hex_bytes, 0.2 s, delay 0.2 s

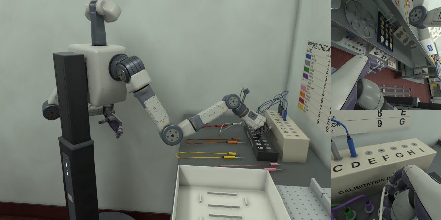R 473 524 1288, 42 83 37, 70 -3 -72, 2, tips 17 34 106, 20 57 108, 7 45 62, -10 43 55, -22 42 50. L -299 576 1449, -24 4 -97, -87 -46 20, 96, tips 15 12 123, 21 -106 124, 4 -106 125, -13 -107 122, -28 -104 102. Base. Camera 591, 0 31 95, 100 -1 0

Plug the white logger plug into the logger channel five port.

7EE802816800800800FFF81281C7F98027E87E7800800800800800800803801810800800800800800800000800800800800800800800800800800800800800800800800800800
